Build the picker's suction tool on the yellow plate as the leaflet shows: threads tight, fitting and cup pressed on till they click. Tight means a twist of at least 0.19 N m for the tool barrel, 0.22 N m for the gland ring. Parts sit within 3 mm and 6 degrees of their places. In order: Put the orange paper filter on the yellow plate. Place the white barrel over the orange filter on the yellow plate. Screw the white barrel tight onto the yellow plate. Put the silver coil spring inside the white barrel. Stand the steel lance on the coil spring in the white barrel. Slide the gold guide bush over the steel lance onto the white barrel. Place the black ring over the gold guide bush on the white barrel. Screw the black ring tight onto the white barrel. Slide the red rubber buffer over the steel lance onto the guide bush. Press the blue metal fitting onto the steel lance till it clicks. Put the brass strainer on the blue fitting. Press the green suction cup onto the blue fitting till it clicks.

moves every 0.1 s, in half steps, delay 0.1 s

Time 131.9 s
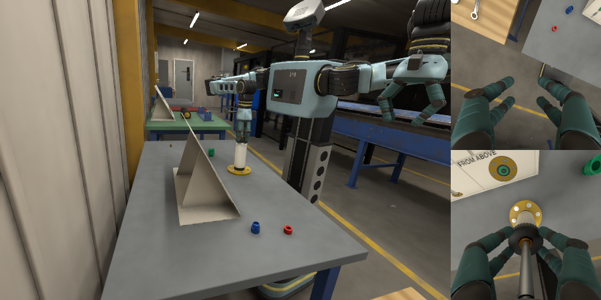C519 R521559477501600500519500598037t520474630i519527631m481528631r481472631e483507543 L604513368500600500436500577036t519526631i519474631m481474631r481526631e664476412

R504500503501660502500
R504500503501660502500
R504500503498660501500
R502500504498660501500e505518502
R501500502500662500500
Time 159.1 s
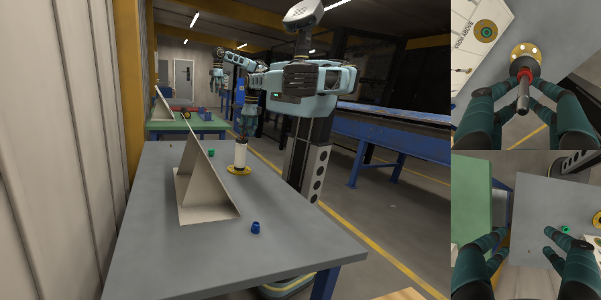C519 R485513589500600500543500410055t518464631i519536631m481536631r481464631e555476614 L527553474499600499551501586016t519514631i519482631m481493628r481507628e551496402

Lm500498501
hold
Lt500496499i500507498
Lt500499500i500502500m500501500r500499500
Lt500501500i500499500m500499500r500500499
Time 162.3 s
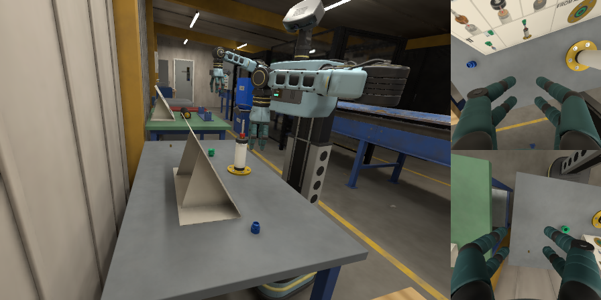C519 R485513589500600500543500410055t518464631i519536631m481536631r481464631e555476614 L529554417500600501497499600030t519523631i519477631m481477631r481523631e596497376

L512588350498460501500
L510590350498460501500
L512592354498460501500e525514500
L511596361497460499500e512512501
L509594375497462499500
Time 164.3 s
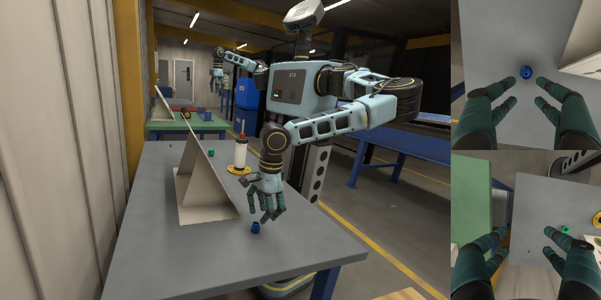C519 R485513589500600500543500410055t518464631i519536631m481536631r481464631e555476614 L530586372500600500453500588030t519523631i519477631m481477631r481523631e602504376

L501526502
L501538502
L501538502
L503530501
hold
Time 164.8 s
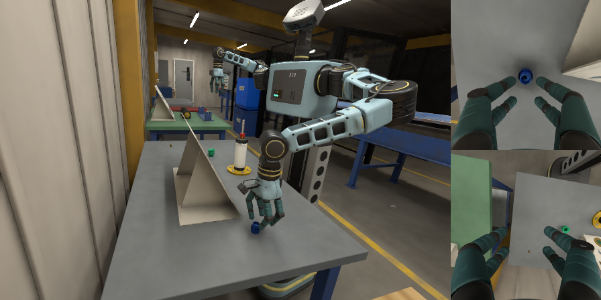C519 R485513589500600500543500410055t518464631i519536631m481536631r481464631e555476614 L530593373500600500453500588030t519523631i519477631m481477631r481523631e600506377

hold
hold
hold
Lt500494500i500507499m500505500r500495500
Li500505499m500504500r500496500
Lt500496499i500508498m500506499r500494499
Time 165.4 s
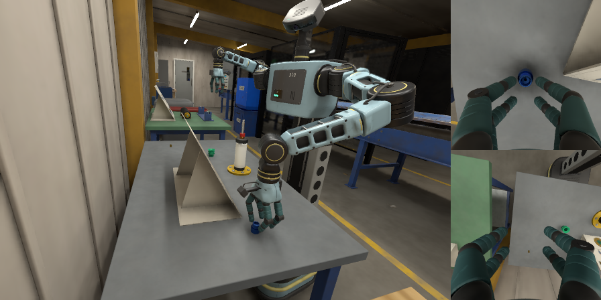C519 R485513589500600500543500410055t518464631i519536631m481536631r481464631e555476614 L530593373500600500453500588023t519519631i519481631m481480631r481520631e600507377

Lt500496500i500504500m500504500r500497500
Lt500495500i500504500m500504500r500496500
Lt500496501i500500501m500503501r500497501
Lt500502500i500498500m500504500r500497500
Li500499500m500504501r500496501
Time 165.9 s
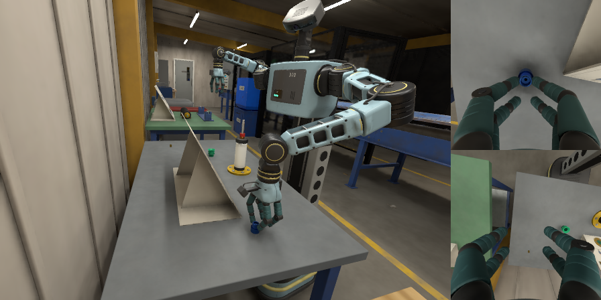C519 R485513589500600500543500410055t518464631i519536631m481536631r481464631e555476614 L530593373500600500453500588018t519516632i519482631m481485631r481515631e600507377

Lt500496499i500505499m500503499r500497499
Lt500490498i500512497m500508497r500492497
Lt500486496i500517494m500513494r500487494
Lt500488495i500517493m500512494r500488494
Lt500488495i500519492m500510495r500490495
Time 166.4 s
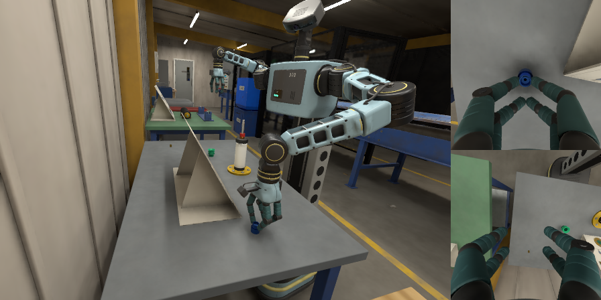C519 R485513589500600500543500410055t518464631i519536631m481536631r481464631e555476614 L530593373500600500453500588014t519514631i519484631m481494628r481506628e600507377

L502496499m500508496
L503478501t500489496i500518493r500493497
L501452506500502500500
L500420525500512500500
L498396548500526500500
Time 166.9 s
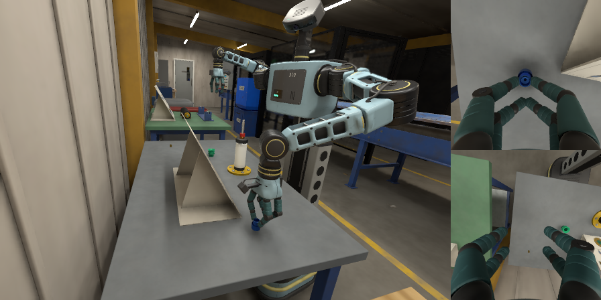C519 R485513589500600500543500410055t518464631i519536631m481536631r481464631e555476614 L530588374500600500455500589014t519514631i519484631m481494628r481506628e602505376

L496388583502538499500
L497390610502544499500
L493396630502546499500
L494400641500548500500
L494404645500548500500
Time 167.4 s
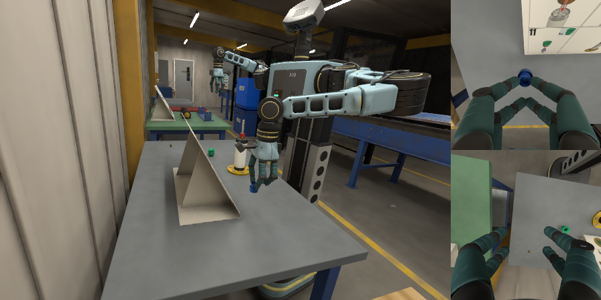C519 R485513589500600500543500410055t518464631i519536631m481536631r481464631e555476614 L529566394499600500481500598014t519514631i519484631m481494628r481506628e603499376

L495406647502550499500e441474504
L495408649502548499500
L495408649502548499500
L495410649502550499500
L496410649502550499500
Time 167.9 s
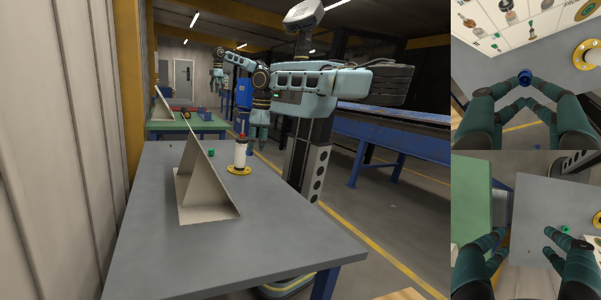C519 R485513589500600500543500410055t518464631i519536631m481536631r481464631e555476614 L527548423499600500514500599014t519514631i519484631m481494628r481506628e589495377

L495410651502550499500
L495412651502548499500
L496414653502548499500
L496418653502548499500
L496428653501548502500
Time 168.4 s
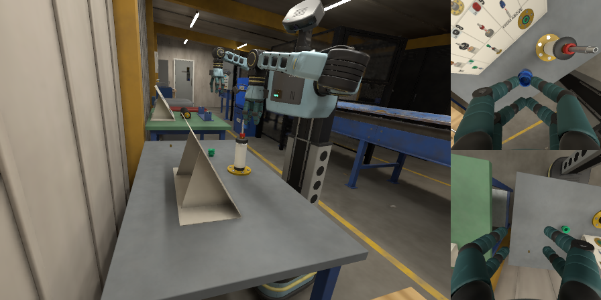C519 R485513589500600500543500410055t518464631i519536631m481536631r481464631e555476614 L526531453499600500545500589014t519514631i519484631m481494628r481506628e566487388

L496444644501546502500e400458597
L499482611503538501500
L502516569503530501500
L504526534
hold
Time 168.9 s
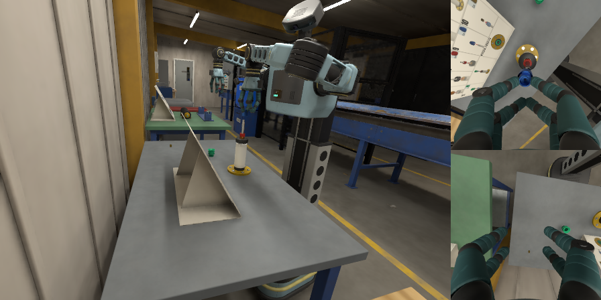C519 R485513589500600500543500410055t518464631i519536631m481536631r481464631e555476614 L525528473499600500565500576014t519514631i519484631m481494628r481506628e552484401

hold
hold
hold
hold
L502500499
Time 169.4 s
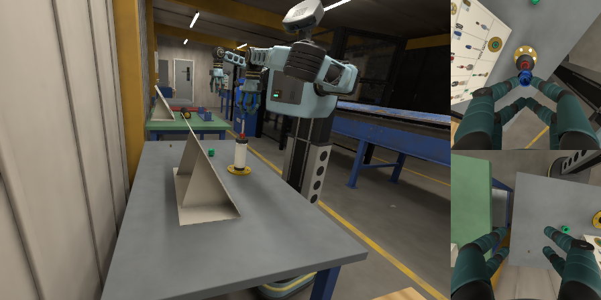C519 R485513589500600500543500410055t518464631i519536631m481536631r481464631e555476614 L525529474499600501566500575014t519514631i519484631m481494628r481506628e552484402

L502504499
L502508499501500502500
L502512499
L503514501
L503514501
L502512499
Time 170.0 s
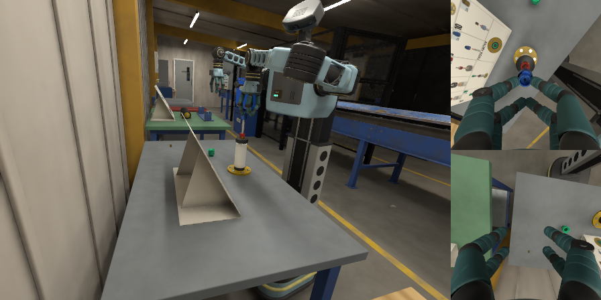C519 R485513589500600500543500410055t518464631i519536631m481536631r481464631e555476614 L525531474498600501566500575014t519514631i519484631m481494628r481506628e552485401

L502512499
L504512498
L504512498
L504512498i500519492
L503512501
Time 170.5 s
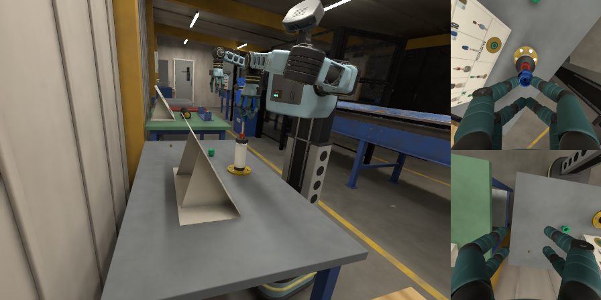C519 R485513589500600500543500410055t518464631i519536631m481536631r481464631e555476614 L525533474498600501566500575014t519514631i519484631m481494628r481506628e552486401

L503512501
hold
L504508498498500501500
L502498499500500500500
L502498499
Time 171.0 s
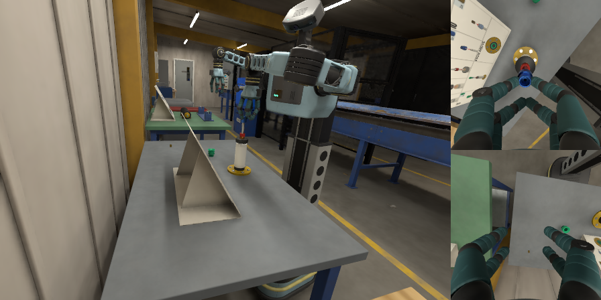C519 R485513589500600500543500410055t518464631i519536631m481536631r481464631e555476614 L525534474497600501566501575014t519514631i519484631m481494628r481506628e552487401

hold
hold
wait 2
L504496498
L504492498
L504492498498500501500
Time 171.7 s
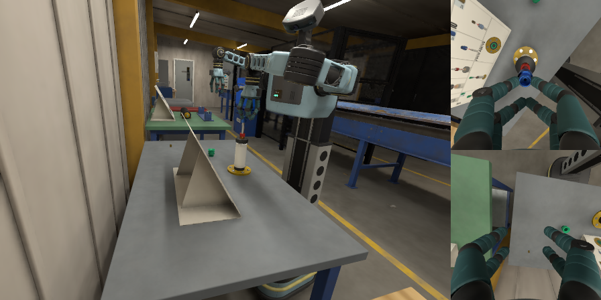C519 R485513589500600500543500410055t518464631i519536631m481536631r481464631e555476614 L525534474498600502566500575014t519514631i519484631m481494628r481506628e552487401

hold
L503496501
hold
hold
hold
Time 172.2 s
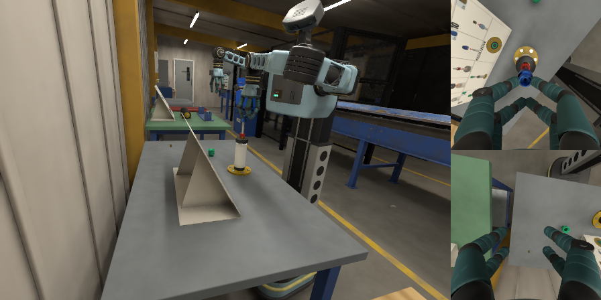C519 R485513589500600500543500410055t518464631i519536631m481536631r481464631e555476614 L525533474498600501566501575014t519514631i519484631m481494628r481506628e552486401

hold
hold
L504498498
L505498497
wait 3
L502504499
L502506499
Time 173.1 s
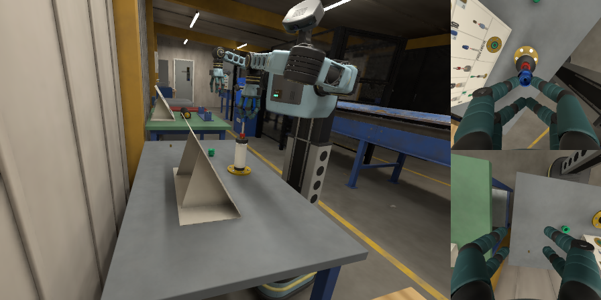C519 R485513589500600500543500410055t518464631i519536631m481536631r481464631e555476614 L525533473498600501566501575014t519514631i519484631m481494628r481506628e552486401

L503506501
hold
hold
L504500498
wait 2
R491512491500494500500t500506500i500494500m500494500r500506500 Lt500492497i500514494m500505497r500494497
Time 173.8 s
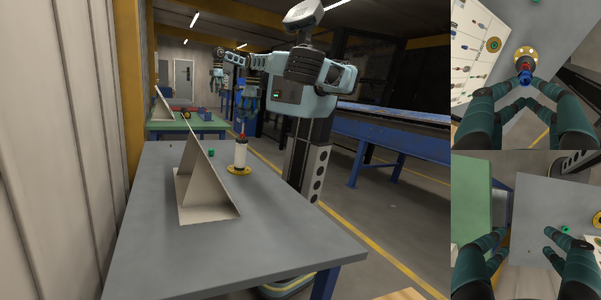C519 R485513589500600500543500410055t518464631i519536631m481536631r481464631e555476614 L525534473498600501566501575014t519514631i519484631m481494628r481506628e552487401

R476526481500484500500t500512500i500488500m500488500r500512500 Lt500497499i500505498m500502499r500498499
R454550468500472500500t500512500i500488500m500488500r500512500 Lt500501500i500499500m500499500r500501500
R434570456500462500500t500512500i500488500m500488500r500512500 L502496499t500503500i500497500m500497500r500503500
R419588445501454502500t500502499i500496499m500497499r500504499 L502480499t500505500i500495500m500495500r500505500
R409598439499448503500t500507498i500488497m500488497r500512497 L506458495500498500500t500510500i500491500m500487502r500512502
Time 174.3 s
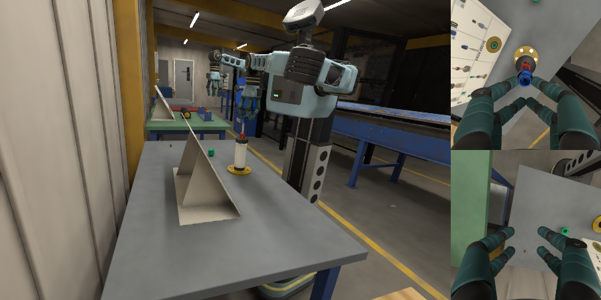C519 R477522584501600500556499417029t518478631i519523631m481524631r481477631e544478615 L525534473498600501566501575019t519516631i519481631m481492628r481508628e552486401

R405604435499444503500t500501500i500497500m500498500r500503500 L519436472500488500500t500508500m500487503r500513503
R404606433499442503500t500508498i500488496m500489497r500511497 L537424442502476499500t500505500i500497500m500488503r500512503
R403608431499442503500t500500501i500501501m500501501r500499501 L557428407502466499500
R403606431500442504500t500504499i500493498m500493498r500507498 L573440381501460497500i500502500
R403608431500442504500t500497502i500504502m500504502r500496502 L584456366501458497500m500498500r500502500
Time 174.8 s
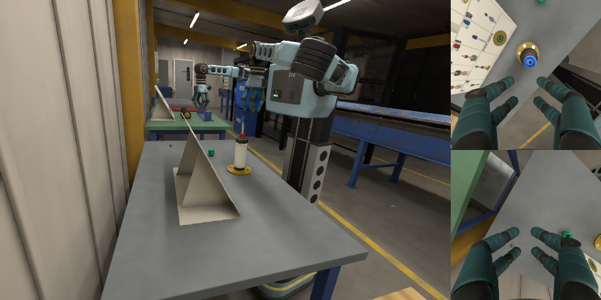C519 R457542572502600499583498444016t518483630i519515629m481516629r481484629e521486610 L530522464497600502557500583033t519524631i519475631m481478631r481522631e562482391

R403608431500442504500t500498501i500504502m500503502 L587466360498456496500
R403610431500442504500i500505502 L589472359498456496500m500499500r500501500
R404610433500442504500 L591474358498456496500m500499500e680510442
R405612435502442504500 L592478357498456496500e692514461
R408612435502442504500e420568395 L597480357498456496500e697516483
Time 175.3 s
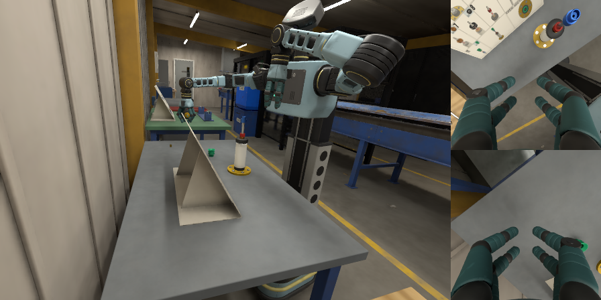C519 R437564559502600499598498481021t518481631i519518631m481519631r481481631e501501596 L546515436497600502530499595032t519524631i519476631m481476631r481523631e595484376

R414612439502444504500 L600484360500454496500
R422606446500448504500 L605486364500454496500
R444592462500456504500 L611490367498456496500
R465576476500466504500 L616494372497456495500
R483548489 L620498376497456495500e652522579
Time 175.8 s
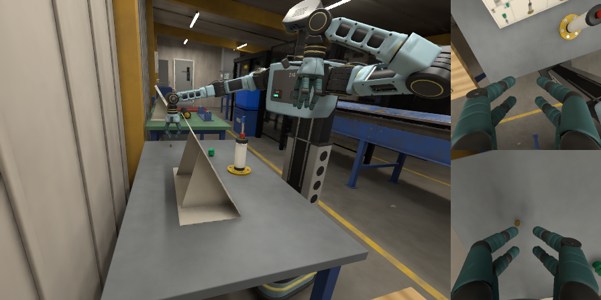C519 R422585549502600499599498516021t518481631i519519631m481519631r481481631e490512575 L565512409498600502500498600032t519524631i519476631m481476631r481524631e634488382

L622502380498456496500e638512595
R498510501 L623504382498456496500e624492604
L623504382498456496500e607464611
L622504384498456496500e587442610
R501500502501500502500 L616502390495460496500e563430598
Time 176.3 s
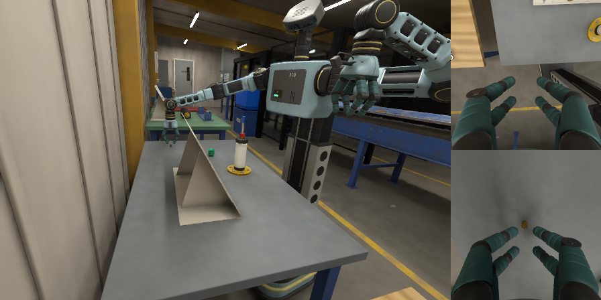C519 R420590548501600500598499522021t518481631i519519631m481519631r481481631e489514573 L588513385498600502471497596032t519524631i519476631m481476631r481524631e659486401

L599500408495466496500e537432575
L577500431494474497500e520452551
L549500456e511474530
hold
L513498491497496499500
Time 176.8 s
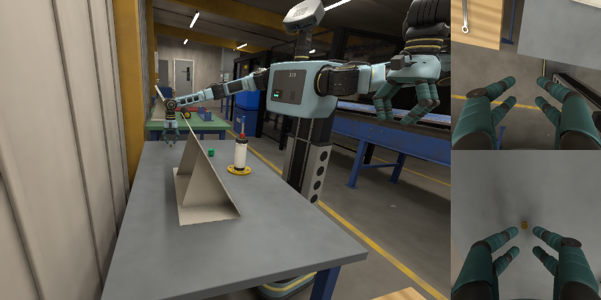C519 R420590548500600500598500522021t518481631i519519631m481519631r481481631e489514573 L603513370500600501453499588032t519524631i519476631m481476631r481524631e664478412

hold
hold
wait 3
R502498499 L501500502
R501498497 L499500503
hold
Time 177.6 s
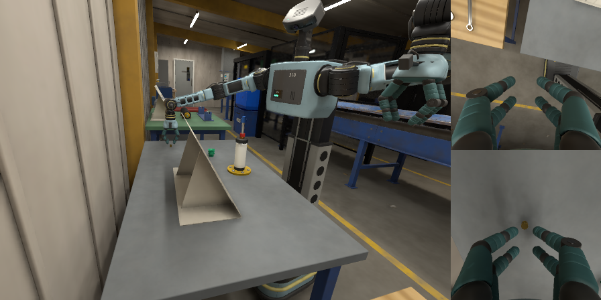C519 R420590548500600500598500522021t518481631i519519631m481519631r481481631e489514573 L604513369500600500452500588032t519524631i519476631m481476631r481524631e664477412

hold
hold
hold
R501512502
R501524502
R501536502
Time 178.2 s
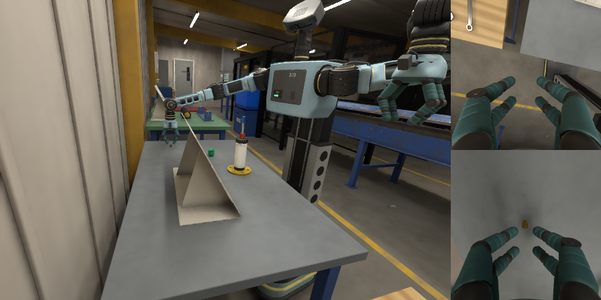C519 R420591548500600500598500522021t518481631i519519631m481519631r481481631e489514572 L604513369500600500452500588032t519524631i519476631m481476631r481524631e664477412

R500538500
R502528499
hold
R503506501
hold
